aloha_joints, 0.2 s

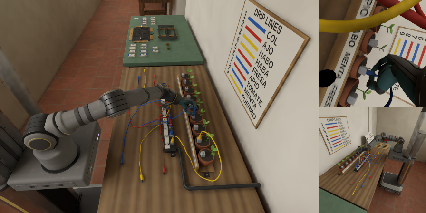R joints -9 72 44 66 55 -60 -138, 660 224 926, 49 -68 -54, 81 58 0, 1, tips 12 29 90, 15 48 92, 5 38 52. Torso joints 593. Base. Camera 439 -409 1613, 4 71 -70, 100 -6 0
[-0.164, 1.253, 0.766, 1.144, 0.960, -1.043, -2.405, 0.01, 0.012, 0.029, 0.090, 0.015, 0.048, 0.092, 0.005, 0.038, 0.052, 0.593, 0.000, 0.000, 0.000]

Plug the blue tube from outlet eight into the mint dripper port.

[-0.167, 1.262, 0.758, 1.145, 0.954, -1.049, -2.388, 0.00, 0.017, 0.047, 0.079, 0.019, 0.029, 0.078, 0.005, 0.038, 0.053, 0.593, 0.000, 0.000, 0.000]
